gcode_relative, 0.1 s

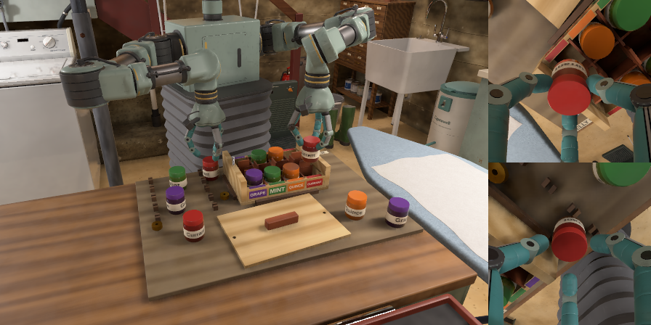R 335 -188 100, 0 0 -100, -100 -3 0, 50, tips 0 -33 147, 29 16 146, -29 17 147. L 518 23 151, 0 0 -100, -48 -88 0, 39, tips 0 28 146, 24 -14 146, -22 -13 146. Base. Camera 1157 -578 549, -75 46 -47, 53 85 -1

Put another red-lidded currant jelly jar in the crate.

T1 G91 G1 X-0.8 Y1.0 Z-8.5 A-0.4 B-0.4 C0.0 S52.7
T1 M100 (thumb) 0.0 -2.8 -0.3
T1 M100 (index) 1.7 1.0 0.0
T1 M100 (middle) -1.9 0.9 0.1
T2 G91 G1 X0.3 Y0.0 Z-3.7 A0.0 B0.0 C0.0 S24.1
